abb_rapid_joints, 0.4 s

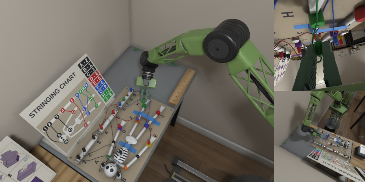R joints -9 55 84 44 81 35, 855 288 72, -52 62 -59, -76 -64 0, 12. Torso joints 548. Base. Camera 400 695 979, 47 -38 -80, -62 -78 0
MoveAbsJ [-8.6,54.9,83.5,44.2,80.8,34.9], vmax, fine, tool0;
g_MoveTo 12.2;
Set_torso [548.1];
Set_base [0.0,0.0,0.0];

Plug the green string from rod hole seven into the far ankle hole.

MoveAbsJ [-8.3,55.6,83.8,44.1,80.9,34.0], vmax, fine, tool0;
g_MoveTo 0.2;
Set_base [-0.1,0.1,0.0];
